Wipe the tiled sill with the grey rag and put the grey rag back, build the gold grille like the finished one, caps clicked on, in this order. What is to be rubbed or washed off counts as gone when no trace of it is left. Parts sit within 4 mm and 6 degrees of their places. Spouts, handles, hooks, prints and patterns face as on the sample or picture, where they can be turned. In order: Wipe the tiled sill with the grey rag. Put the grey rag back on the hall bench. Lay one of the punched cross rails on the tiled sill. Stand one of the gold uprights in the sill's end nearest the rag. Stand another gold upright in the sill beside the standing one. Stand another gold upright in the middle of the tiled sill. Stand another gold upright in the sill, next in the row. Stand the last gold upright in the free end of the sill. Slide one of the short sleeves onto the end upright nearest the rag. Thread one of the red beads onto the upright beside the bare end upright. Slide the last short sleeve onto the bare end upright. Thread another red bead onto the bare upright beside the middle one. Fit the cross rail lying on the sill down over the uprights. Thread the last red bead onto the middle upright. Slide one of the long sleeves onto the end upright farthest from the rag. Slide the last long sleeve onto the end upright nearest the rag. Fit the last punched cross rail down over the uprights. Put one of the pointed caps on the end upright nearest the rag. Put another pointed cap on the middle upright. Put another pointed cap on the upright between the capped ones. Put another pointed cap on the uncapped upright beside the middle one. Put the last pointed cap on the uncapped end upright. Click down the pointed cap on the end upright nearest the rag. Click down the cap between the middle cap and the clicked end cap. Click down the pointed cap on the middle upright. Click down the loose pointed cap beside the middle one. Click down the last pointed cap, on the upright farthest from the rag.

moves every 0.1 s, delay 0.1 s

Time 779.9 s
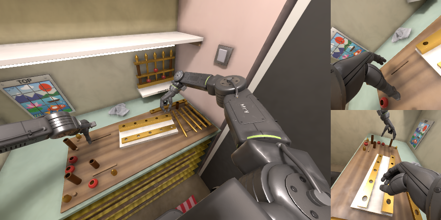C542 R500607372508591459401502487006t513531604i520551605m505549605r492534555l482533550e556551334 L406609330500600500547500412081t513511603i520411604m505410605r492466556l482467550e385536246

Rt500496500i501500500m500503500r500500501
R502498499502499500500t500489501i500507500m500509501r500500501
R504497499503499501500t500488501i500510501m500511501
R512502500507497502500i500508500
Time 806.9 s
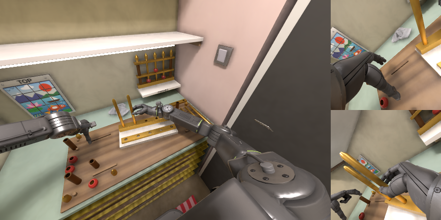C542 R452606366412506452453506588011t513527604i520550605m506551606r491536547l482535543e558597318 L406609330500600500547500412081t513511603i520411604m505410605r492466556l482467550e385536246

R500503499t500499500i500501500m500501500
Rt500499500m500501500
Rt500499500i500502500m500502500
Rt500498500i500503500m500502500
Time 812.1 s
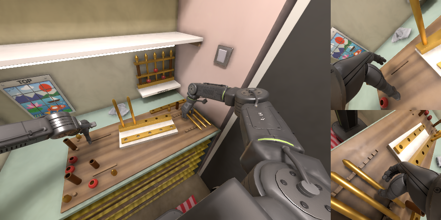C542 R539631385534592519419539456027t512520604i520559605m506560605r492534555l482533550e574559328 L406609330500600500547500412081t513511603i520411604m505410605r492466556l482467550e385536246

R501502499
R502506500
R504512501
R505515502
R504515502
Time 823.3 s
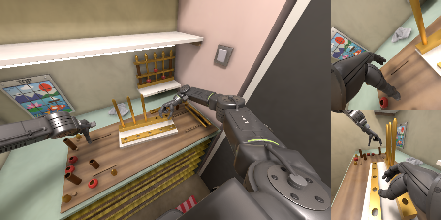C542 R499617368482575436402489514027t512519604i520559605m505559605r491534556l482533550e561567331 L406609330500600500547500412081t513511603i520411604m505410605r492466556l482467550e385536246

R530504501519483492500e507484501
R531504504518483492500
R532504506518484491500
R533504508519484491500
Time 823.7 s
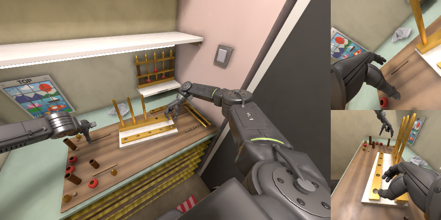C542 R508619368498586449400496497027t512519604i520559605m505559605r491534556l482533550e565562331 L406609330500600500547500412081t513511603i520411604m505410605r492466556l482467550e385536246

R534505509519484491500
R535506511519484491500
R537506514519484491500
R538507517519484491500e507490498
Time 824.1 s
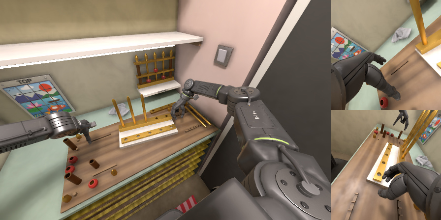C542 R521621373515595471403509478027t512519604i520559605m505559605r491534556l482533550e569559330 L406609330500600500547500412081t513511603i520411604m505410605r492466556l482467550e385536246

R540508520519484491500e506489498
R542510523518484491500e502492500
R543512524518484492500e503497500
R540514524516486493500
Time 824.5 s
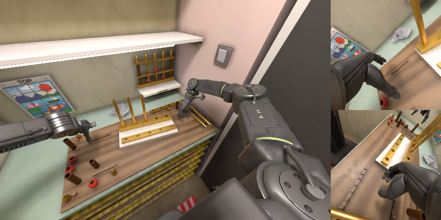C542 R532624379526596492409522466028t512519604i520559605m505559605r491534556l482533550e572556329 L406609330500600500547500412081t513511603i520411604m505410605r492466556l482467550e385536246

R535515522514488494500
R526514517510491495500
R518511511507494496500
R510507505
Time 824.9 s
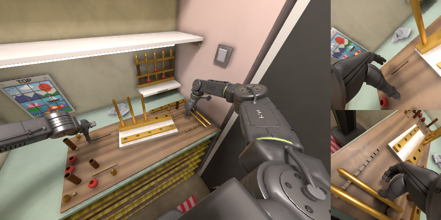C542 R545629388533593514417536457028t512519604i520559605m505559605r491534556l482533550e573556329 L406608330500600500547500412081t513511603i520411604m505410605r492466556l482467550e385536246

hold
hold
hold
hold
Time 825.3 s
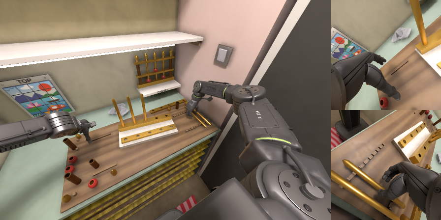C542 R548630390534592518419539456028t512519604i520559605m505559605r491534556l482533550e572557329 L406608330500600500547500412081t513511603i520411604m505410605r492466556l482467550e385536246

R501502499
R502506500501500500500
R504512501
R505515502
R505514502
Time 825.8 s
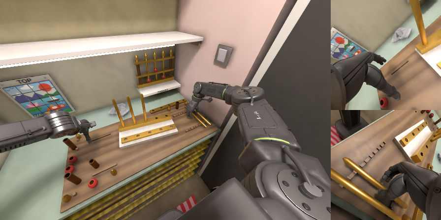C542 R549633391534592519419539456028t512519604i520559605m505559605r491534556l482533550e572558329 L406608330500600500547500412081t513511603i520411604m505410605r492466556l482467550e385536246

R503511501
hold
R501502499
R500500499
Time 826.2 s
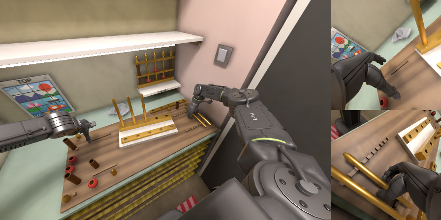C542 R550637392534592519419539456028t512519604i520559605m505559605r491534556l482533550e570561329 L406608330500600500547500412081t513511603i520411604m505410605r492466556l482467550e385536246

Rt501501500i500499500m500498500
Rt501507500i500493500m500492500
Rt500510500i500489500m500490500
Rt500503500i500499500m500499500r500500499
Rt500498500i500499500m500499500r500500499
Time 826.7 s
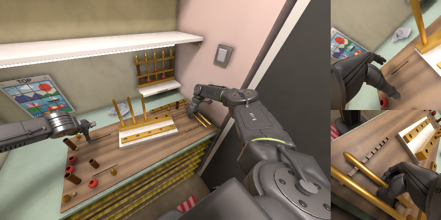C542 R550637392534592519419539456019t513523604i520555605m505555605r491534556l482533550e570561329 L406608330500600500547500412081t513511603i520411604m505410605r492466556l482467550e385536246

Rt500501500i499498500m500497499
Rt501507498i499494499m500494498r500500498l501500498
Rt501513496i499493498m500493497r500500497
Rt501511497
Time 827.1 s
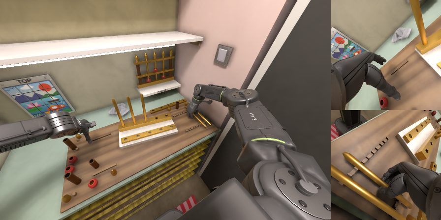C542 R550637392534592519419539456013t513526604i520552605m505552605r491534554l482533550e570561329 L406608330500600500547500412081t513511603i520411604m505410605r492466556l482467550e385536246

Ri499494498m500493498r500500498l501500498
R500498498r500500498
R500492498r500500498l500500498
R499484498r500500498l500500498
